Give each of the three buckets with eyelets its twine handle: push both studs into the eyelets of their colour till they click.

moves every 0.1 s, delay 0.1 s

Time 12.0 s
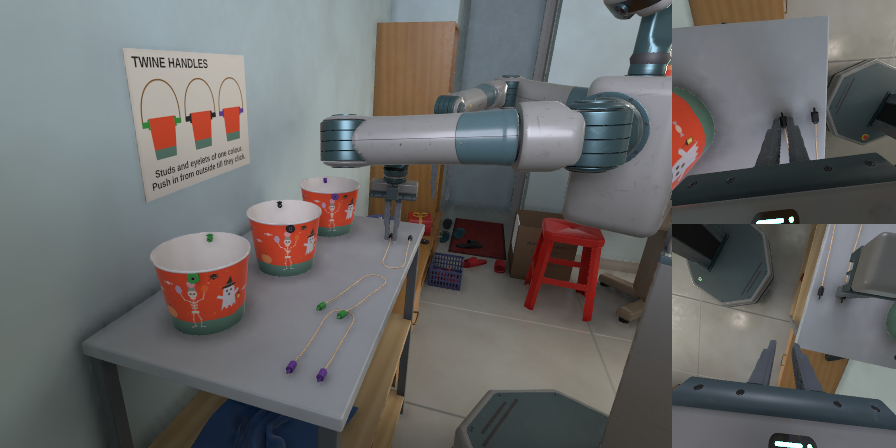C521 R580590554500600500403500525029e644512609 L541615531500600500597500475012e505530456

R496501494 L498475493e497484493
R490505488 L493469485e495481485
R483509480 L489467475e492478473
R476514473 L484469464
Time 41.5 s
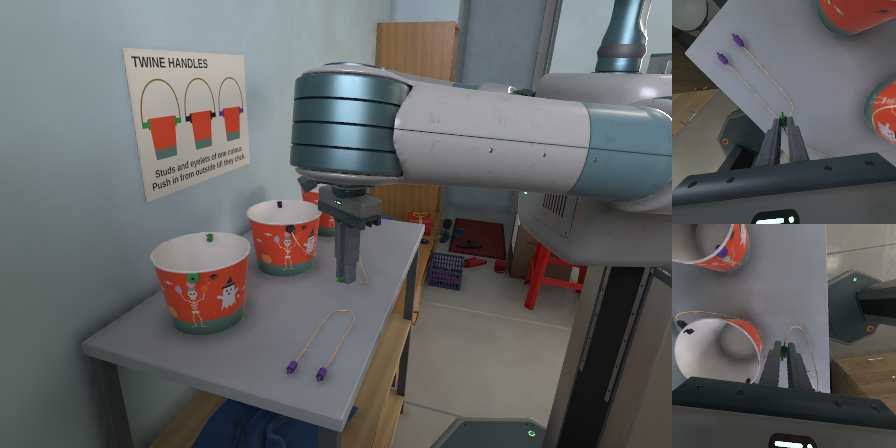C521 R505572480500600500582500442012e531508561 L505588429500600500450499587012e504506345

R484498492500493500500 L488447487499552500500
R470498487500489500500 L477461477499553500500
R456497482500484500500 L466475467499553500500
R446497478500480501500 L457486459500552500500
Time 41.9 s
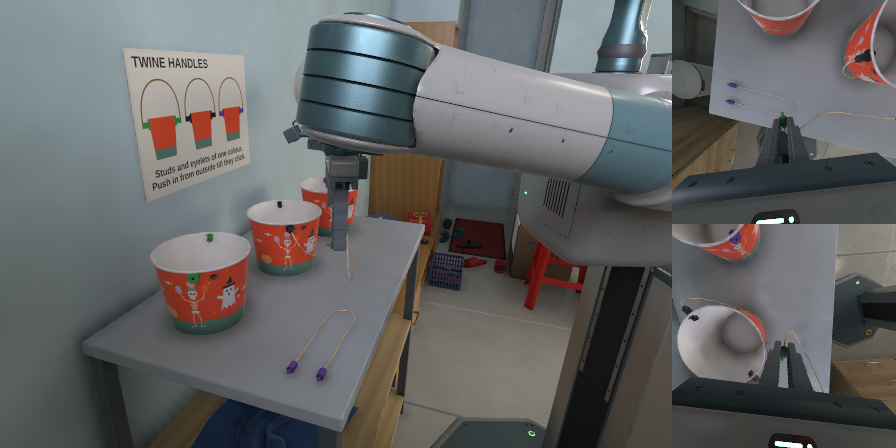C521 R498572478501600500586499450012e529508558 L500574424500600500501500600012e506500341

R441497475500477501500 L453493455500551500500
R439497475500476502500 L451496455500551501500e509511471
R439497476500476502500e472502457 L450497458500551501500e508509477
R439499479500477502500e475502458 L449499463499550501500
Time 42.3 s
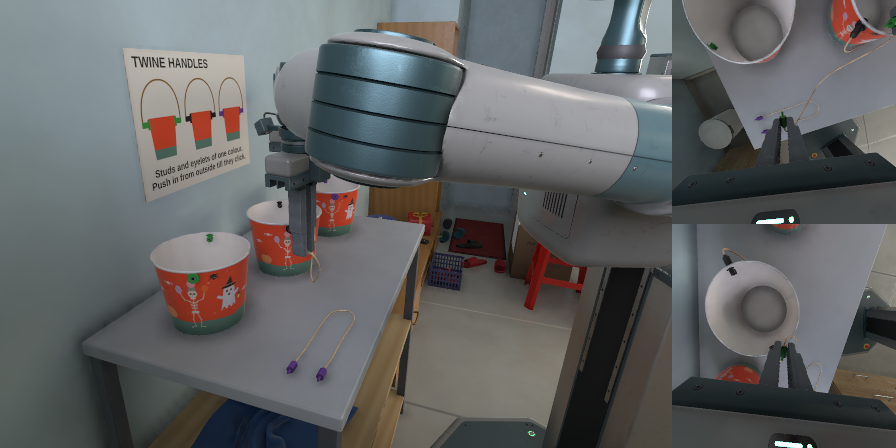C521 R476572469501600500597499477012e517510543 L482572408501600501563499578012e510504328

R440501483500477501500 L447501470499549501500
R443503487500479501500 L448504478500546502500
R449505491500481501500 L452506486500541502500
R458505494500485502500 L460506492500533502500
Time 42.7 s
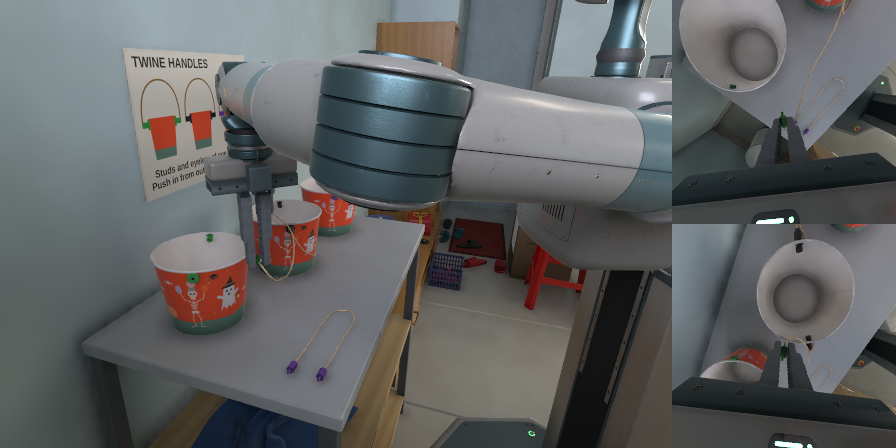C521 R457573464502600500600498502012e510511530 L465573399501600501594499535012e509508327

R470503496500489502500 L471504497499524502500
R481502498500493502500 L482502499499515501500
hold
R497500500500498501500 L497499500500503501500
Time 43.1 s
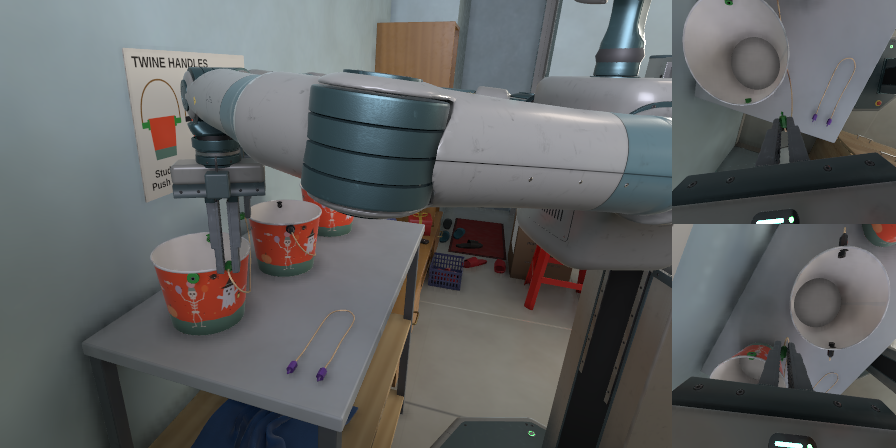C521 R448574463501600500599499512012e507512524 L456574398501600500599499514012e508510331

R500499500
hold
hold
hold
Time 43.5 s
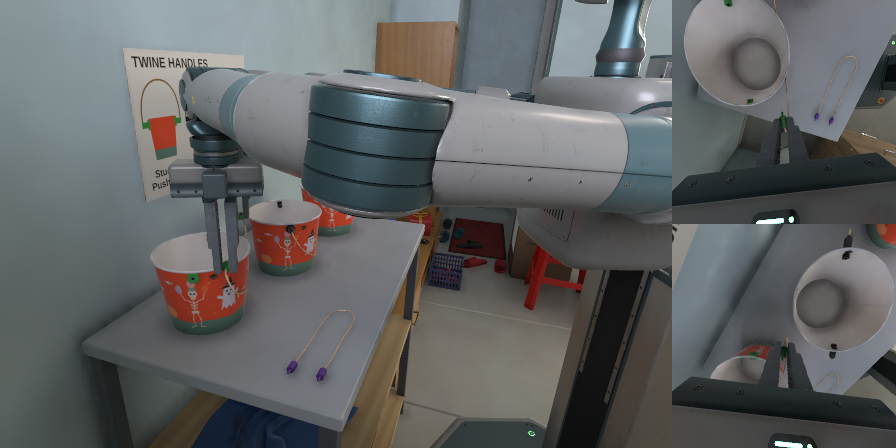C521 R448574463500600500599500513012e507512524 L456574398500600500599500513012e508510331

hold
L501499501
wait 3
R497501499 L497501500
R492504498 L492504500
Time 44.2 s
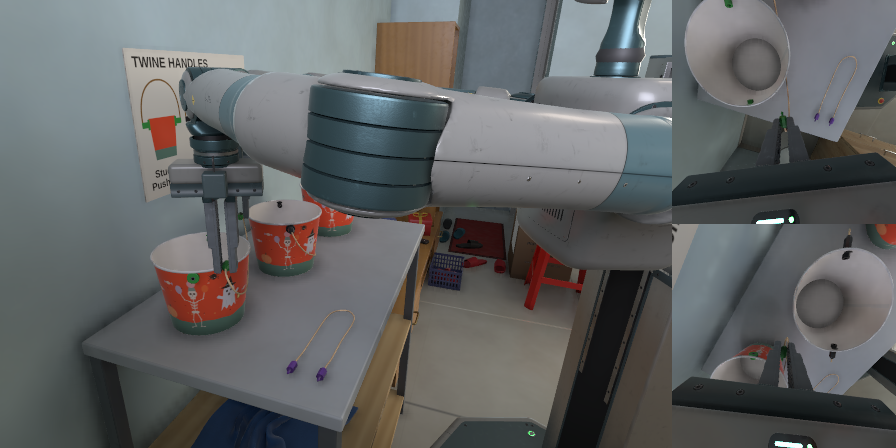C521 R448574463500600500599500513012e507512524 L456574399500600500599500513012e508510331

R483509496 L483509499500501500500
R476513495500501500500 L475513499
R471515494 L469515498e493509521
R470515494 L468516499e492508525
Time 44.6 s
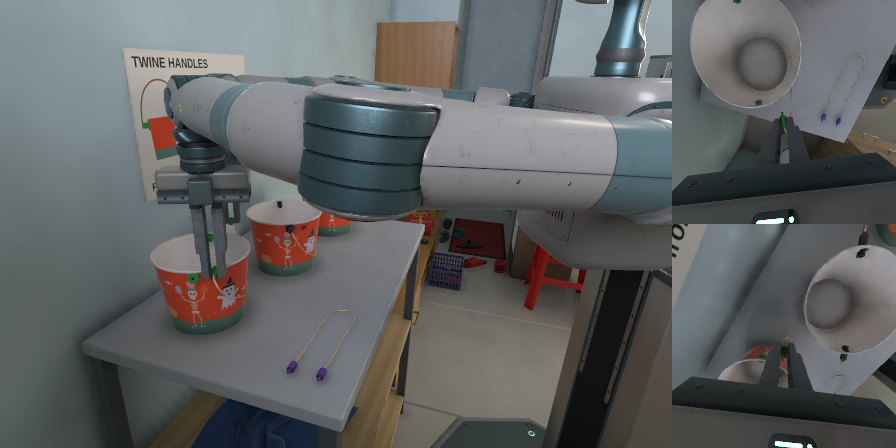C521 R442577461501600500599499512012e506513519 L450577398501600500599499512012e506512334

R475512494 L474513500
R483509494 L482509502
R491505494 L490504504
R497501494 L495501505500501501500
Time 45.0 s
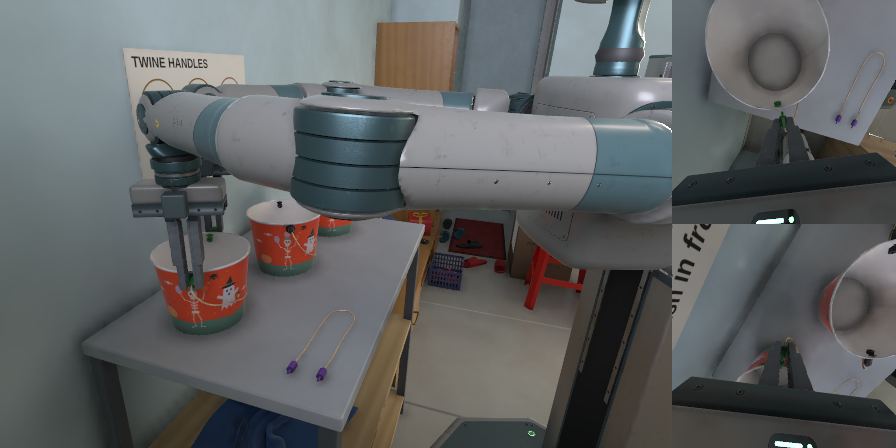C521 R433582459501600500599499512012e503516509 L441582399501600500599499512012e504514341

R501499495 L499499505
R502499496
L501499502
hold
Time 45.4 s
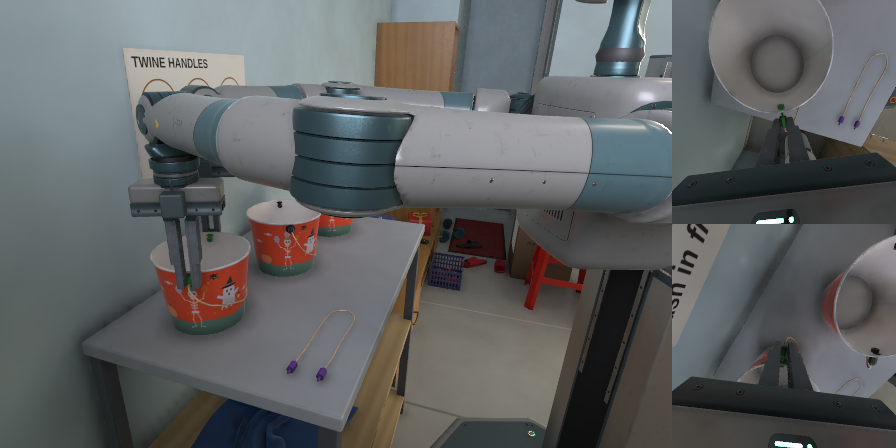C521 R433582458500600500599500512012e503516508 L440582400500600500599500511012e504514343

hold
L501500502
R502501498
R502502498 L501502502
L501502502
R502502496 L501502503
R502500495 L501500504
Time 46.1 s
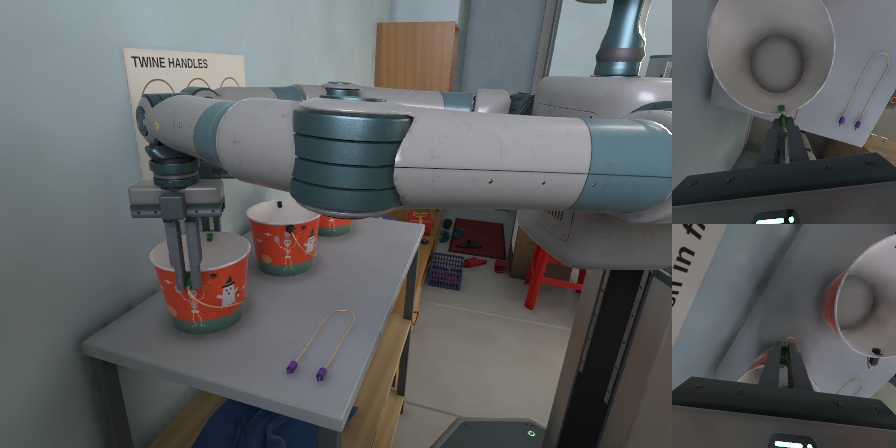C521 R433583458500600500599500512012e502517508 L440583400500600500599500511012e504515343

R502499493 L501499506
R503499492 L501499508
R503499491 L501499509
R503499490 L501499510
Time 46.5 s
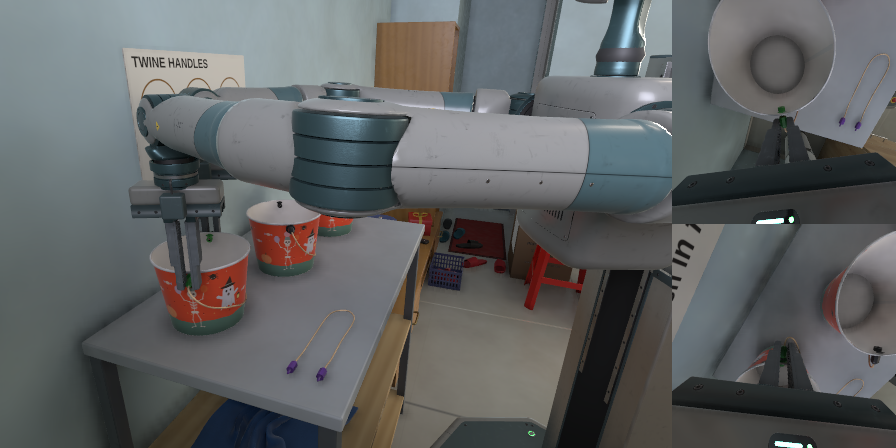C521 R433583457500600501599500512012e502517507 L440583400500600499599500511012e503515344

R503499489 L501499511
R503499488 L501499512
hold
R502499492498500500500
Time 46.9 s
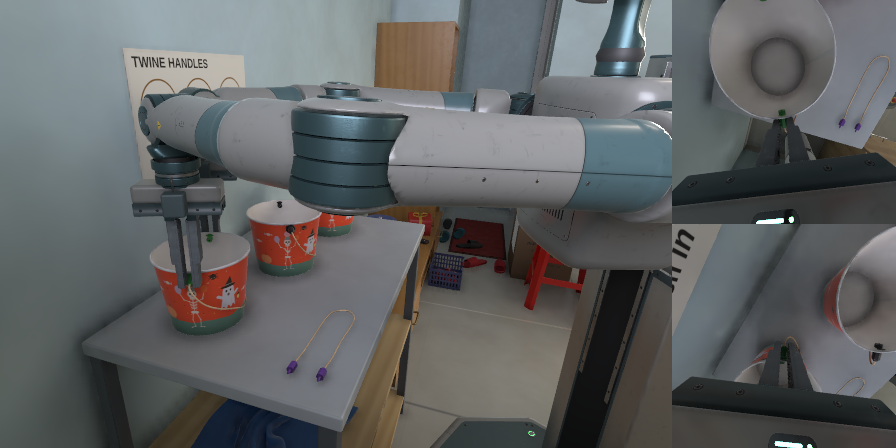C521 R433583456500600502599500511012e502517506 L440583402500600498599500512012e503515346

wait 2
R502499494 L502499506
R502499496 L502499504
R502499499 L502499501
R502499500 L502499500
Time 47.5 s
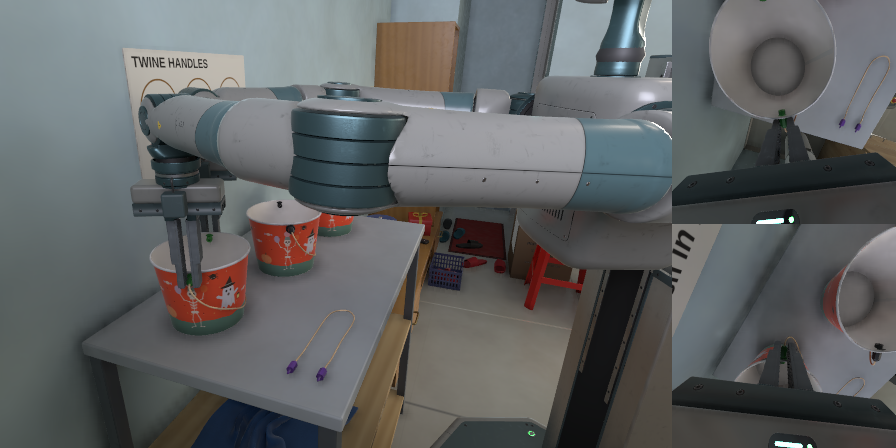C521 R433583456500600501599500511012e502517506 L440583402500600499599500511012e503515345

R502499501 L502499499
hold
hold
hold
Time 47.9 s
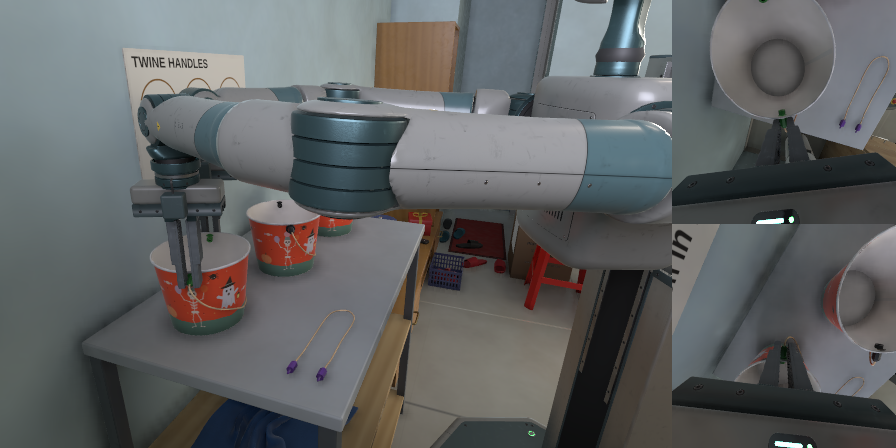C521 R433583456500600500599500512012e502517507 L440583402500600500599500511012e503515344

hold
R501499501500500500518 L502499499500500500518
R501498501
hold
hold
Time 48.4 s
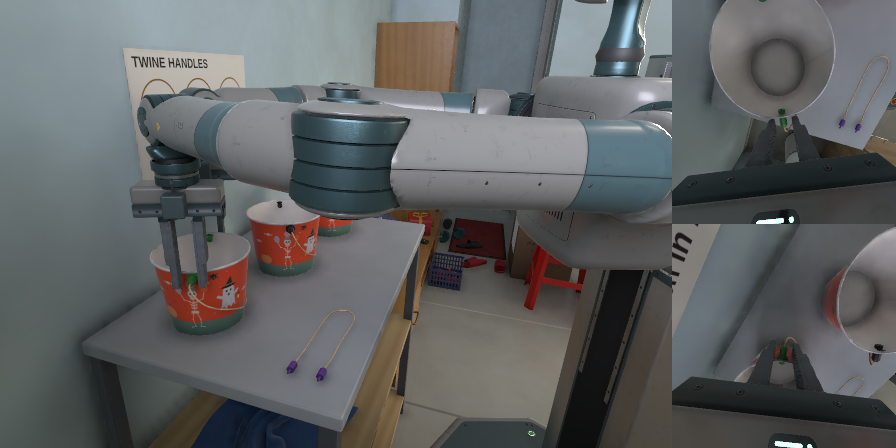C521 R433583456500600500599500512030e502517507 L440583401500600500599500511030e503515344

R501496500 L501495500
R501491501 L501490499
R502483502 L502482497500499500500
R504474502 L502475494500497500500
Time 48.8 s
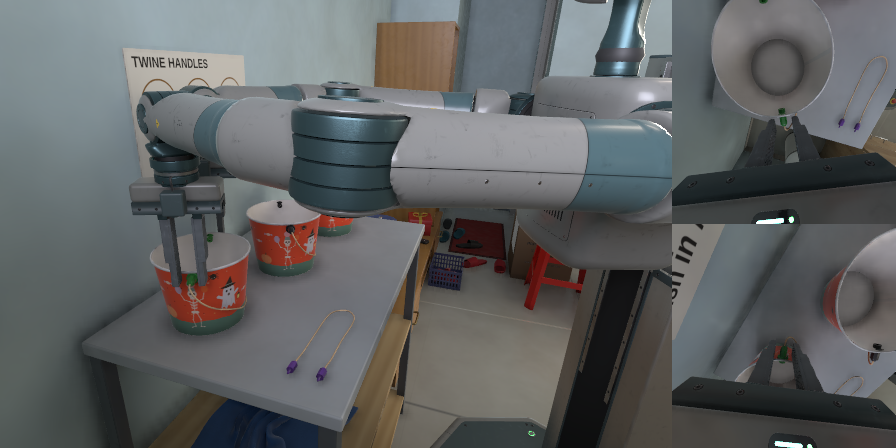C521 R433581456500600500599500512030e502516507 L440581401500600500599500511030e503515344

R508471496500502500500 L503472490500491500500
R514473487500503500500 L503474486500483500500
R523480474500505500500 L503482481500472500500e504489489
R531488463500507500500 L503492476500461500500e504493486
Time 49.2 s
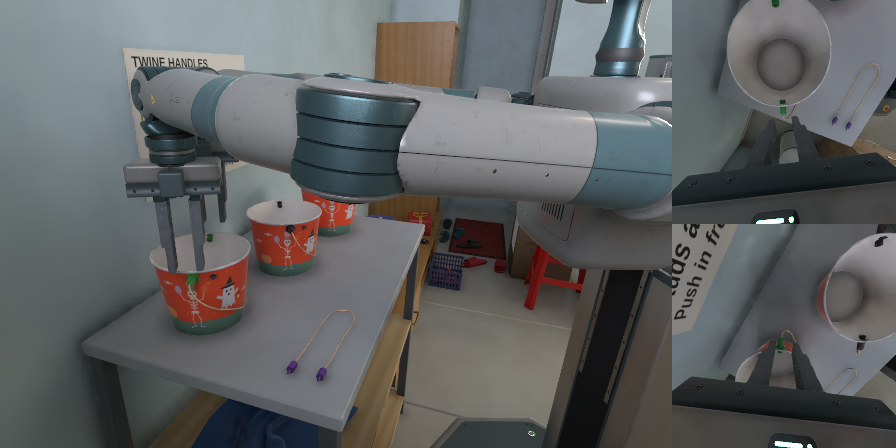C521 R436573454500600500600500509030e503512507 L440573398500600500597500523030e504511342

R537495455500508500500 L503500473500453500500
R541499452500508500500 L503506470500449499500
R544500452500509500500 L502509468500447499500
R547501454500509499500 L499512465500447500500e506506480
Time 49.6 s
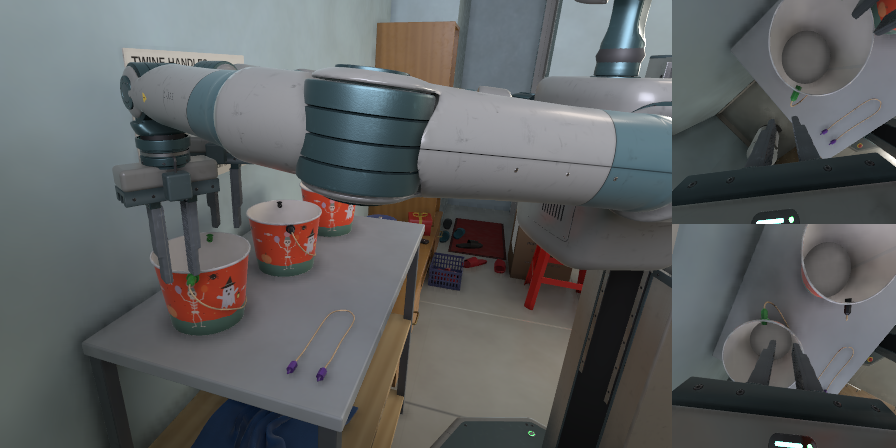C521 R449571438499600500600501499030e502510505 L441574388500600500566500575030e507509333

R550501457500509499500 L497514464500447500500e506506481
R552502459500509499500 L494514463500446500500
R552506460500509500500 L493514465500446500500
R550514459500509500500 L492514468500446500500
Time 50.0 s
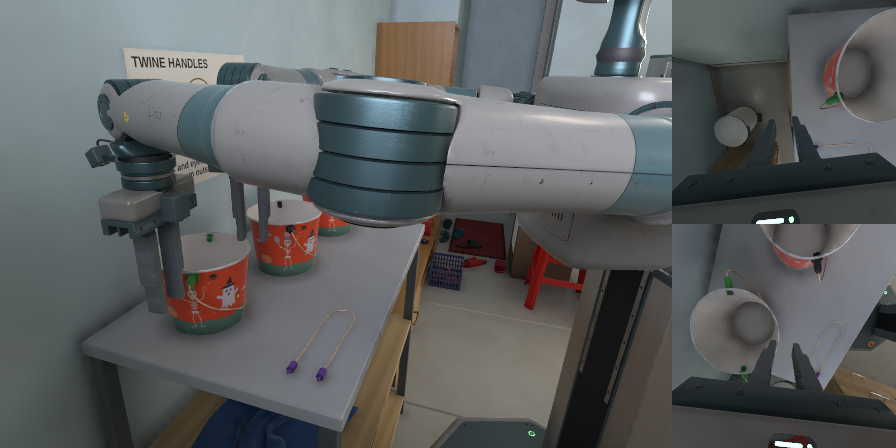C521 R464572425500600500599501490030e502509502 L439578377500600500517500598030e509511328

R545525459499509499500 L494515472500446500500e503507492
R539535459499509499500e496517472 L497515476500446500500
R532543459499509499500e496524467 L502515481500447500500
R524549457500509499500e497528460 L507514486500447500500
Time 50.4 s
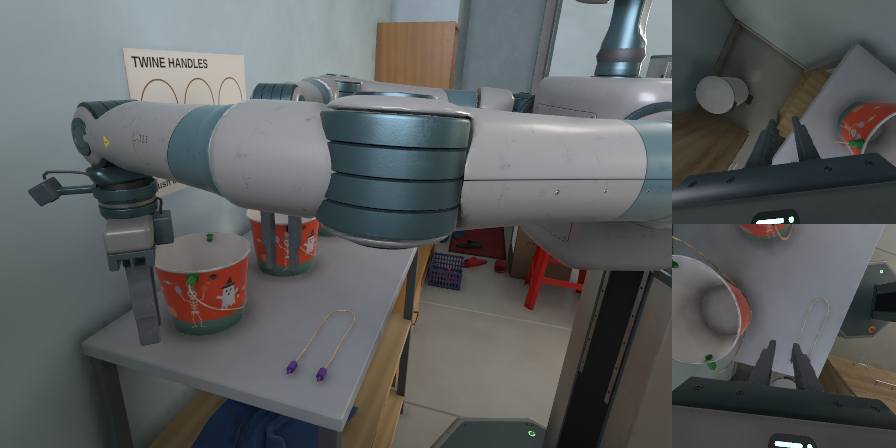C521 R478581411500600500598500479030e501512494 L437583367500600500456500590030e510513323

R516549456500509500500 L514514490500449500500
R509547457500508500500 L517512494500454500500
R505537464499506501500 L517509497500462500500
R504527475499505500500 L514506499500473500500
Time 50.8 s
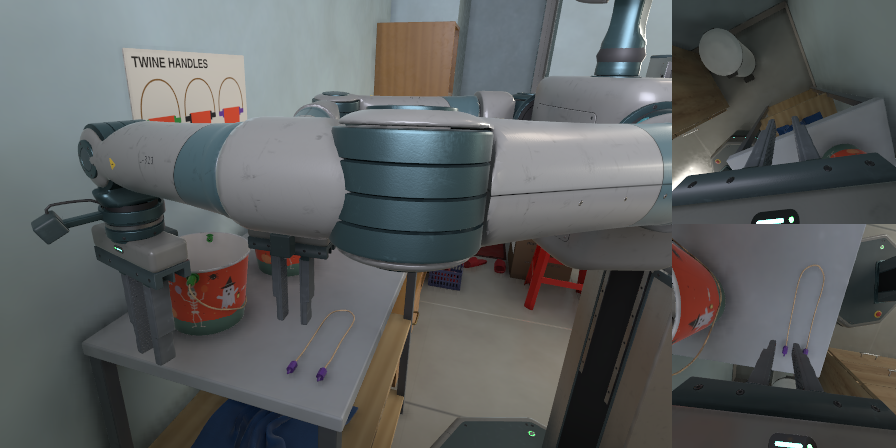C521 R483599395500600501595500469030e501523477 L442589363500600500412500547030e513515317

R503516485 L509503500500483500500
hold
R501503498
hold
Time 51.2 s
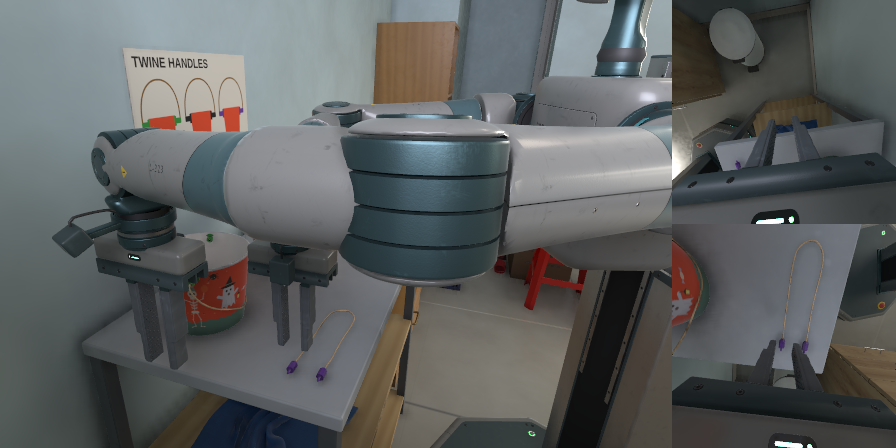C521 R484603391501600500594499466030e501526474 L444590363500600500406500534030e514515315

hold
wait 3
R501499502
R501498503
hold
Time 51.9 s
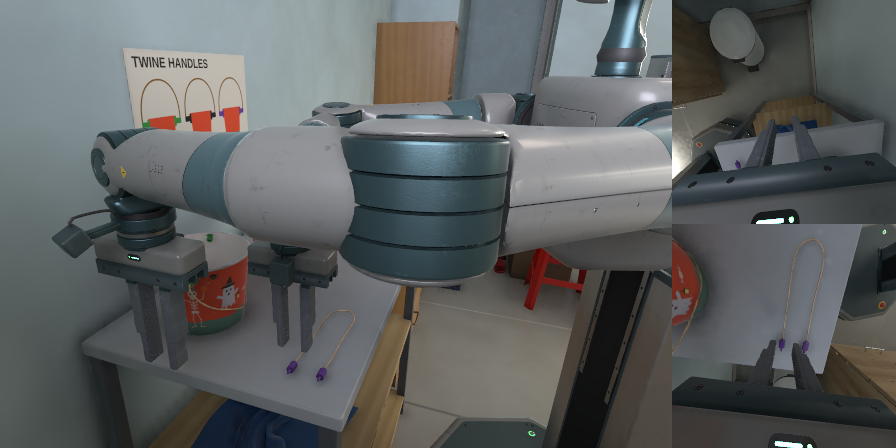C521 R484603391500600500594500466030e501526474 L444590363500600500406500534030e514515315

hold
R501499501
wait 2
R501503501
R501508501500500501497
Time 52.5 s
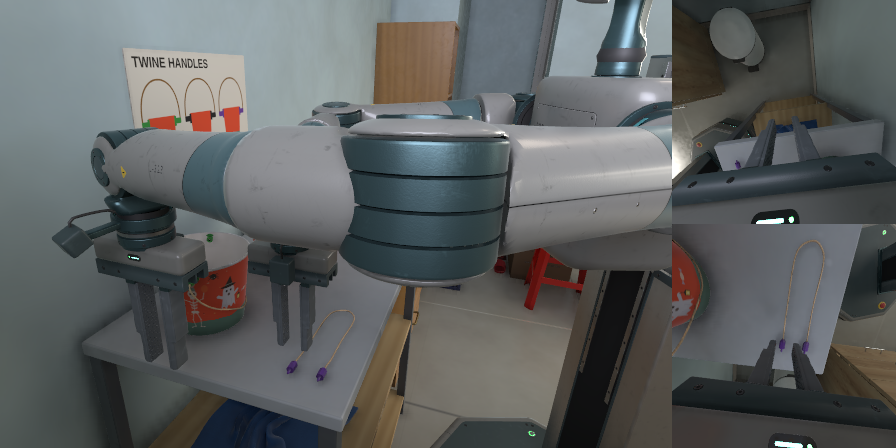C521 R484603391500600500594500466030e501526474 L444590363500600500406500534030e514515315

R500516501
R499521500500499501500
R499523500
R500521501
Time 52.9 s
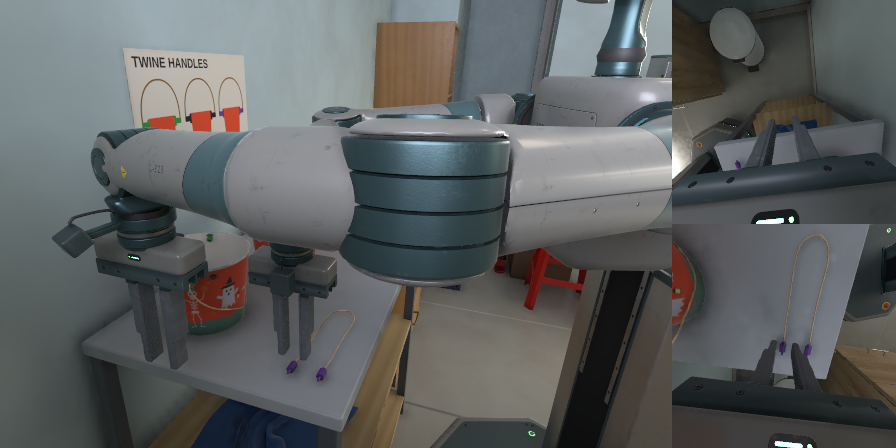C521 R483609391500600500594500467027e501529474 L444590363500600500406500534030e514515315

R501516501
R501510501
hold
hold
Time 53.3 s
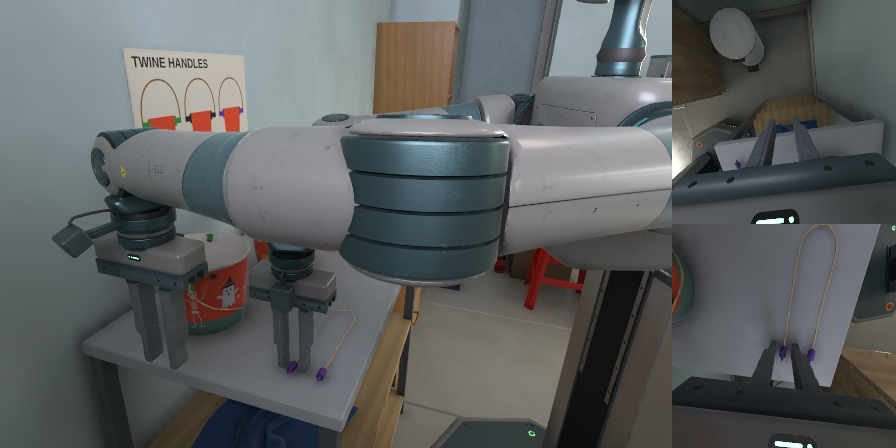C521 R483614391500600500594500467027e502533473 L444590363500600500406500534030e514515315

hold
hold
R501499501499500500473
hold
hold
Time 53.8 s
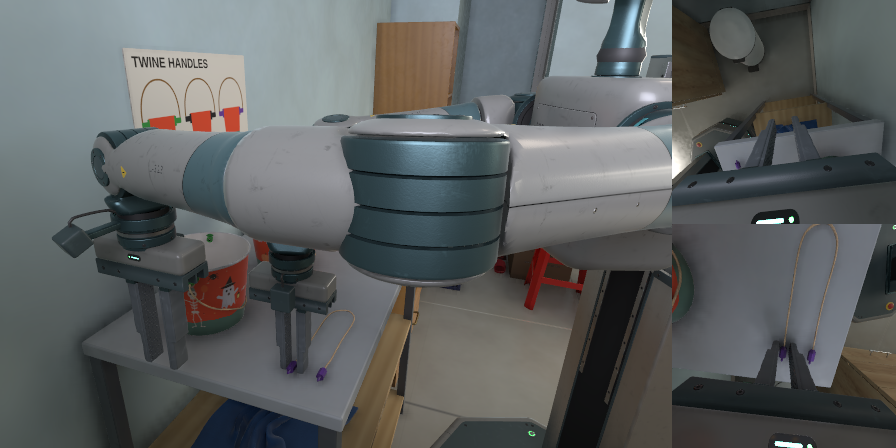C521 R483615391500600500594500467012e502533473 L444590363500600500406500534030e514515315

R501499501500500500500
R501496501
R501491501
R501482504
R503474511
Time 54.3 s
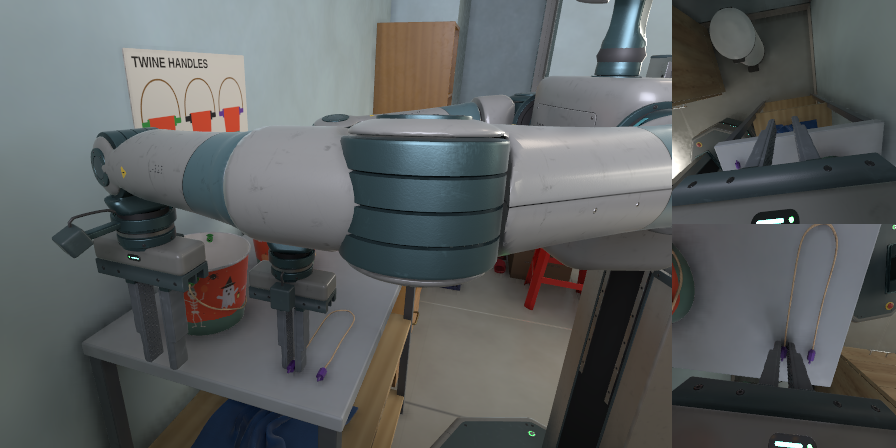C521 R483613391500600500594500467012e501532474 L444590363500600500406500534030e514515315

R506470521
R509469534
R512472546 L504499502
R514476555 L509501504
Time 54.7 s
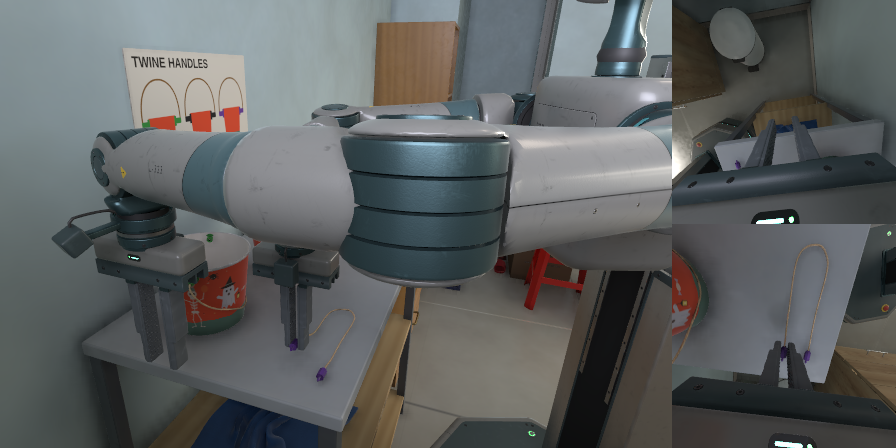C521 R485604399499600500594501467012e500525485 L444590363500600500406500534030e514515315

R515480560 L519503507
R516481562 L530506511
R516481563 L542509516
R517482563 L552512520e511503482
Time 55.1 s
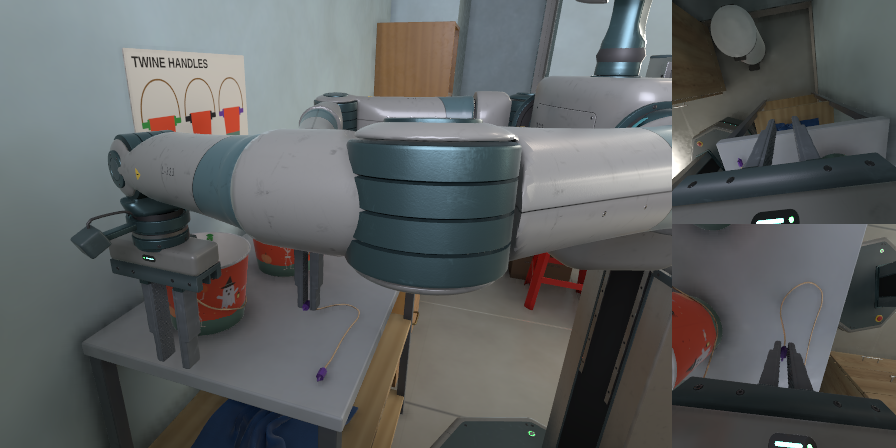C521 R489597418499600499594501467012e502521505 L450592366500600500406500534030e517516311

R516483561 L559514522e510503484
R515484556 L562515523
R512488546 L563516524
R509491533 L563515524
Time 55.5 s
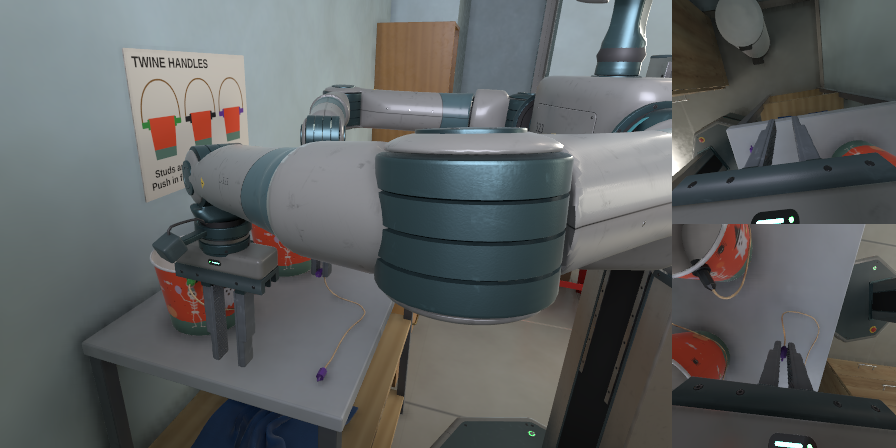C521 R494592437499600499594501467012e507518524 L469596373499600500406499534030e520517305

R505494521 L559515522500499499500
L555514520e500507500
R502498504e501497502 L545511517e499505501
L533507512
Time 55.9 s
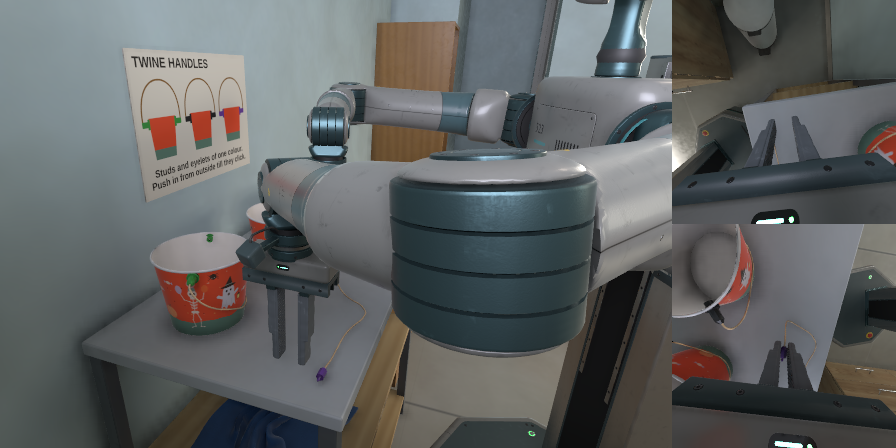C521 R496590444500600500594500467012e509517528 L488602380499600500406499533030e521519304

L521504508
hold
hold
hold
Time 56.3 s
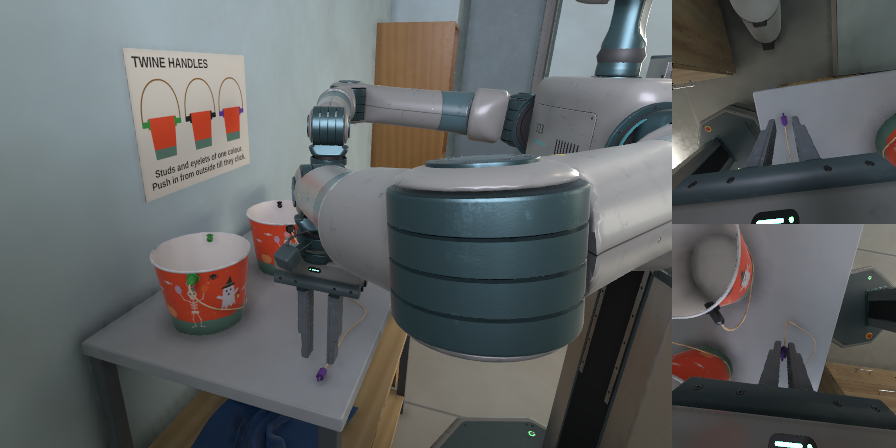C521 R496590444500600500594500467012e509516528 L495603383499600500406500533030e521520304

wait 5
R500500500
hold
hold
R501499500
hold
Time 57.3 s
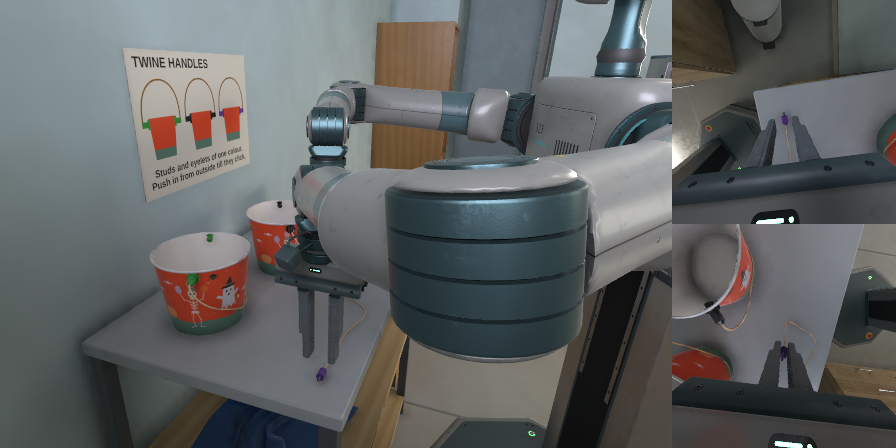C521 R496590444500600500594500467012e509517528 L495603383500600500406500533030e521520304

hold
L502503503
L503507506500500500496
L504515509
L503521509
L502524507
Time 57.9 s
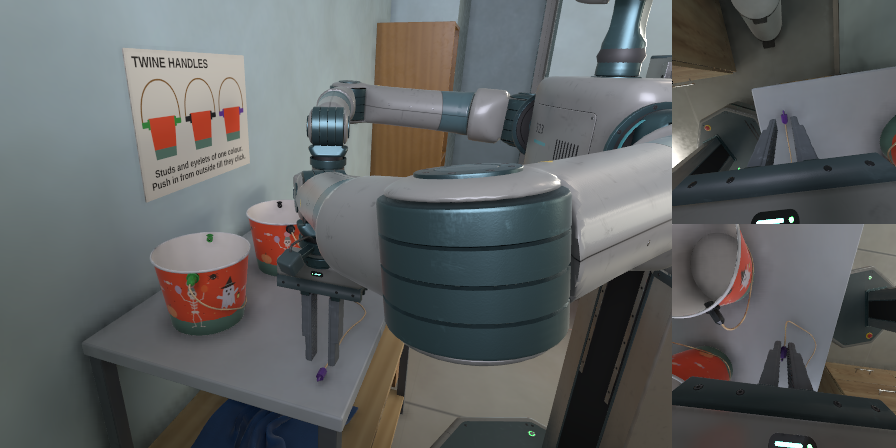C521 R496590444500600500594500467012e509517528 L496608385500600500406500533026e519523306

L502522504
L502516502
L502510501
L501505500
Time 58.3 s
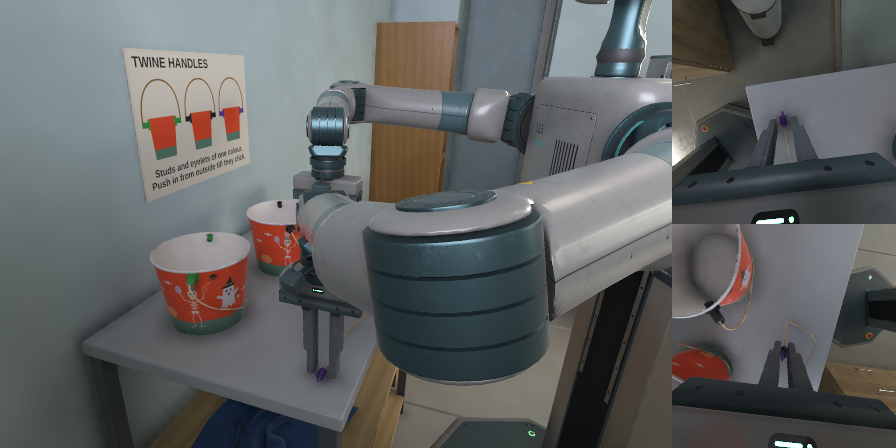C521 R496590444500600500594500467012e509517528 L496614386500600500406500533026e519526307

hold
hold
hold
L501499501500500500474
hold
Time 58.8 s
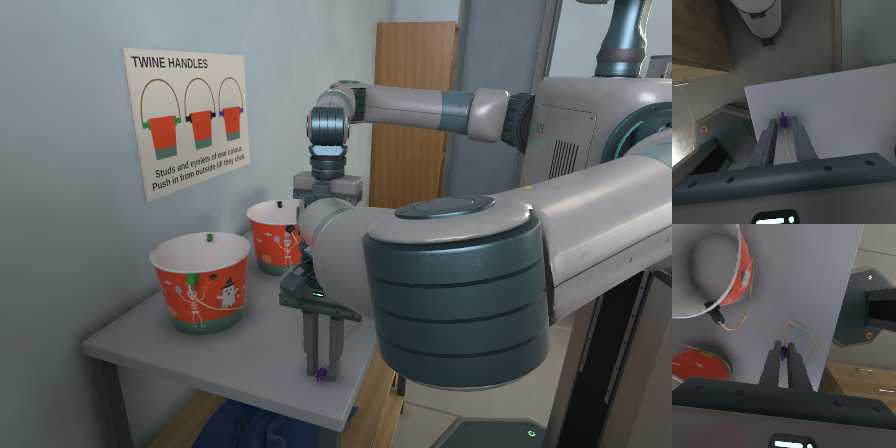C521 R496590444500600500594500467012e509517528 L496615386500600500406500533026e519527307

hold
hold
L501498500
L501493500
R501498501 L501485500500501500500
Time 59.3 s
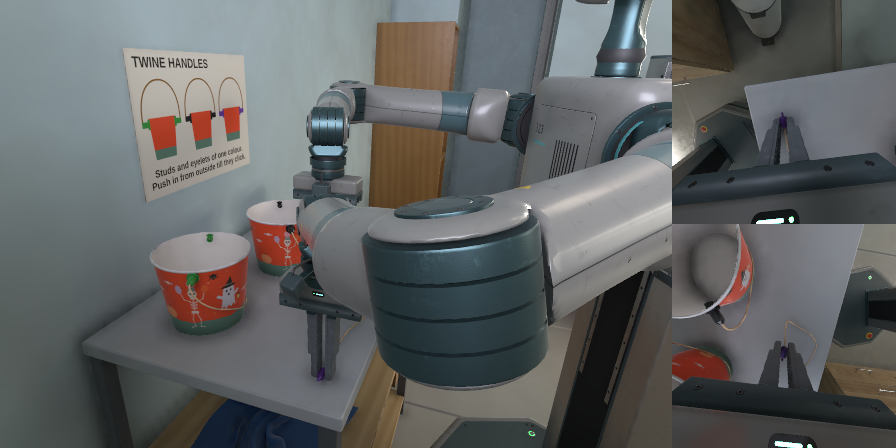C521 R496590444500600500594500467012e509517528 L496614386500600500406500533012e519527307

R500495503500499500500 L500472503500507500500e498481501
R499490507500498500500 L500460506500516500500
R497483512500496500500 L499447510500530500500
R495477517500494500500 L499440514500542500500
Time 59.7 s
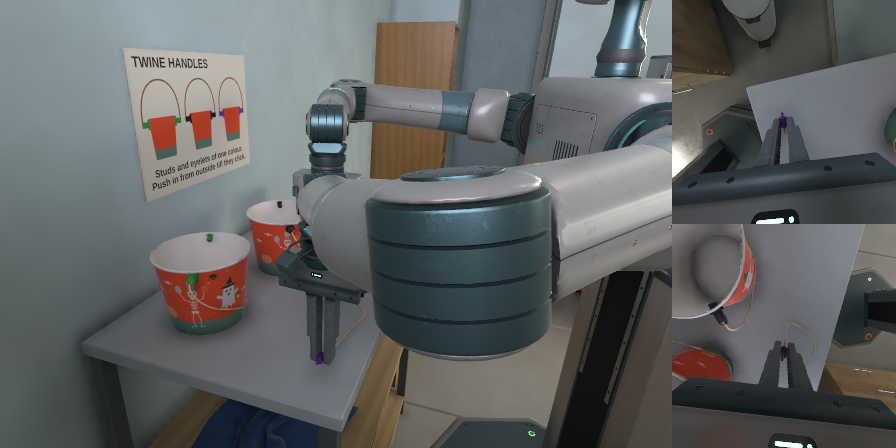C521 R495588445500600500595500468012e509516529 L496605387500600500410500543012e519522307

R493471520500492500500 L498436518500553500500
R491467523500491500500 L497436521499559500500
R490464528500491500500 L496438525499563500500e490468524
R488462532500490500500 L495441529499564500500e489469528
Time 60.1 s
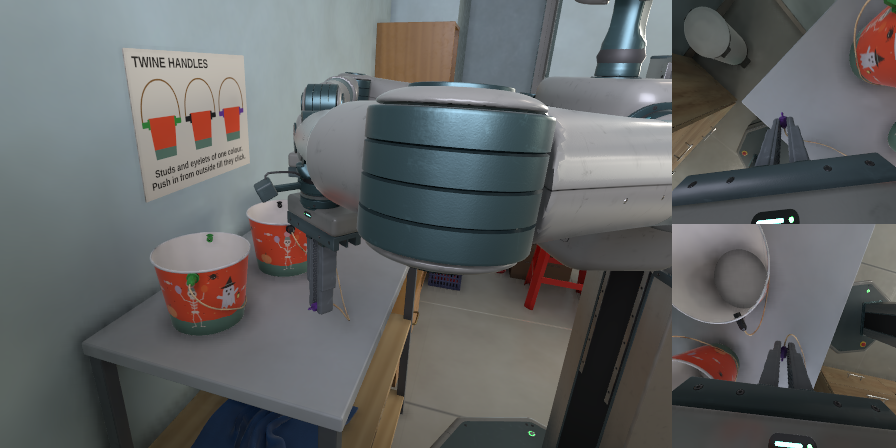C521 R492577453500600500598500478012e513510536 L494582394500600500459500591012e516508313

R486461538500489500500 L494445534500564500500e487473534
R484460544501487500500 L494449539500564500500e486478537
R482459549501486500500 L493453543500563500500e484483544
R480459552501486500500 L492456546500563500500e484485548
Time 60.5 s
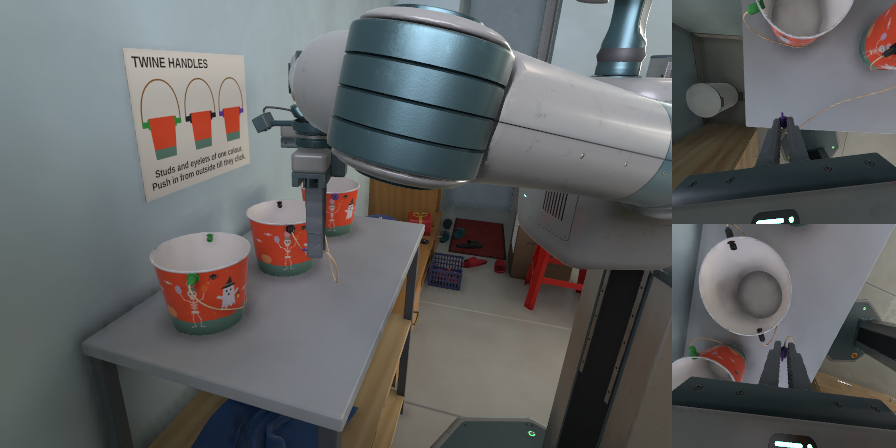C521 R486564467500600500600500492012e519505545 L491564406500600500531500595012e512500324

R479462555500486500500 L492461549500562500500e484489552
R478466557500486500500 L491467550500561501500e486490552
R479474555501486501500 L492475549500556501500
R481481550501488501500 L492482544500549501500
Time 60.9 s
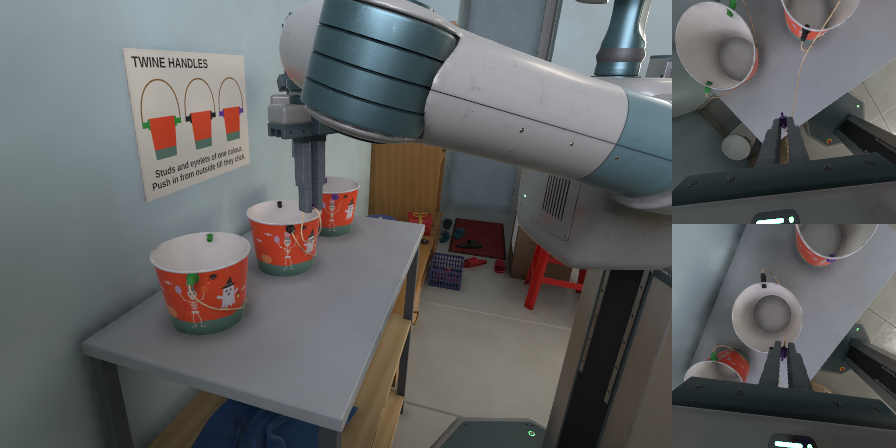C521 R479553486501600499600499509012e527502554 L488553423501600500585500552012e507496341

R486488538501491501500 L494488534500537501500
R490493526501494500500 L496494523501525501500
R495496513 L499497512501514501500
L500498504
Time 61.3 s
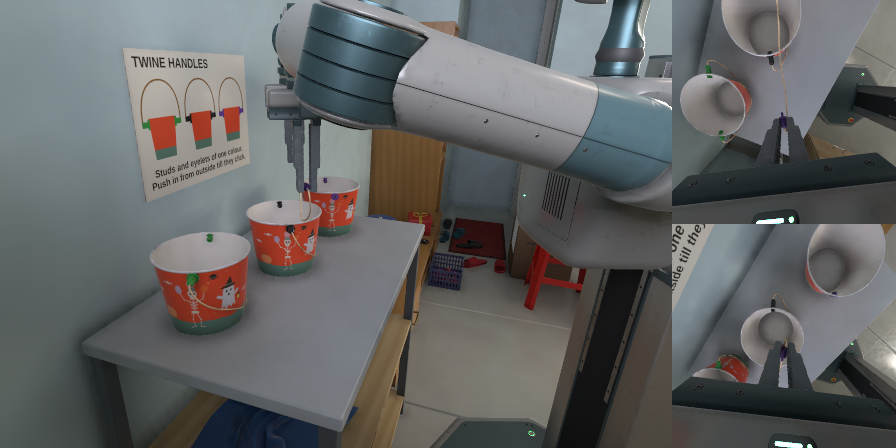C521 R475550497501600500598499517012e530502558 L486550433500600500598500520012e505496351

hold
hold
R501499500
hold
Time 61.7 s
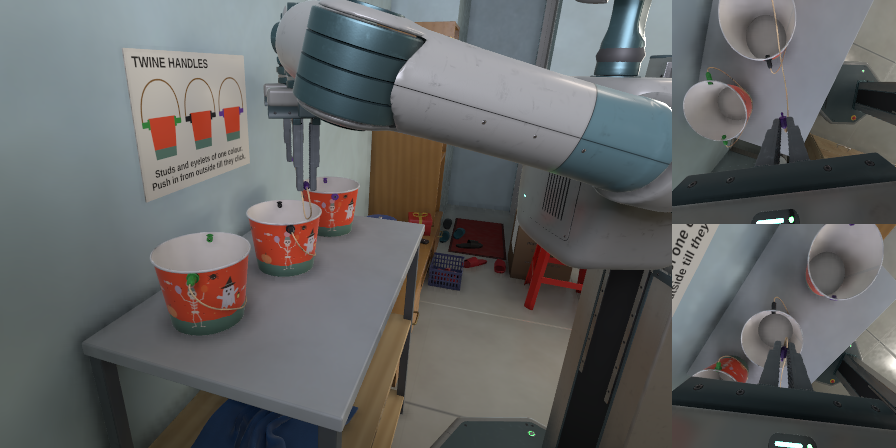C521 R474550497501600500598499518012e530502558 L486550433500600500598500518012e505496352

hold
hold
R501499497 L501499497
hold
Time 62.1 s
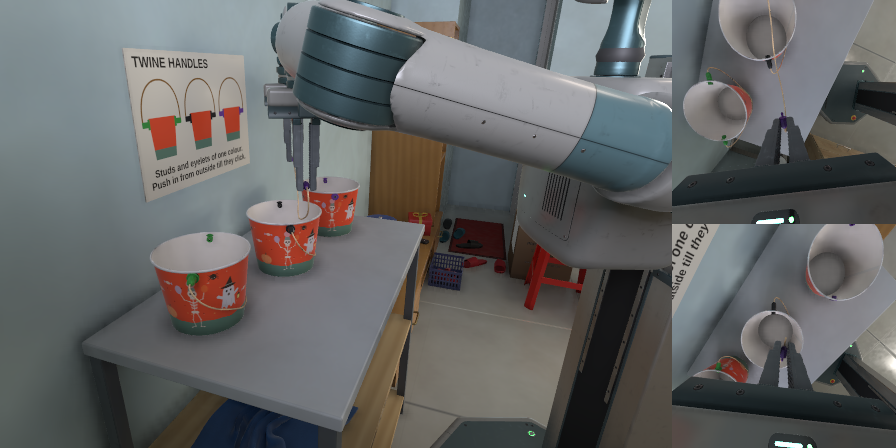C521 R474550497501600500598499518012e530502558 L486550433500600500598500518012e505496352

hold
hold
hold
hold
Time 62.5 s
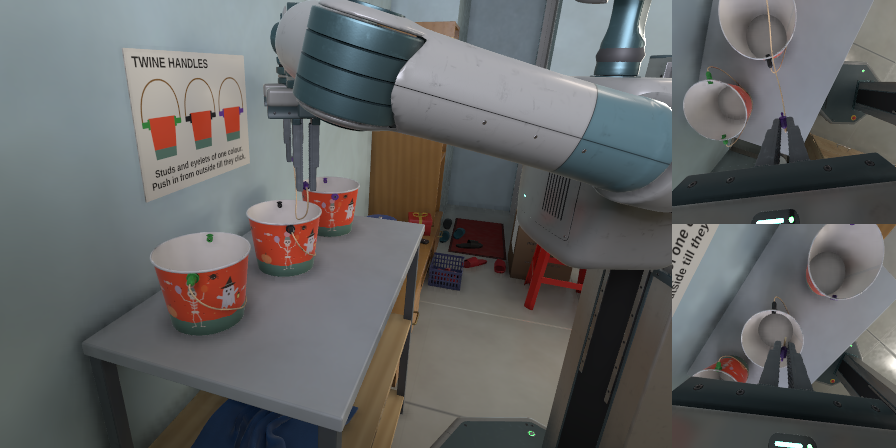C521 R474550497501600500598499518012e530502558 L486550433500600500598500518012e505496351

hold
hold
hold
hold
